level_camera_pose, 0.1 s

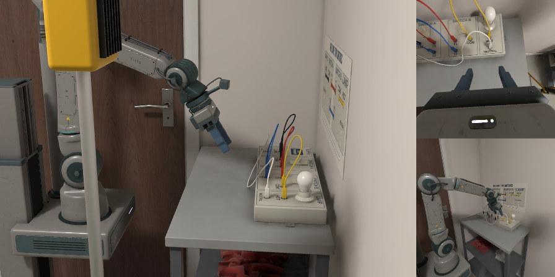R 47 433 1383, 52 85 -5, -10 0 -99, 60. Base. Camera 1482, 0 29 96, 100 0 0
R512608596552585495490500401060 B500500500

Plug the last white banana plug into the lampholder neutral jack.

done
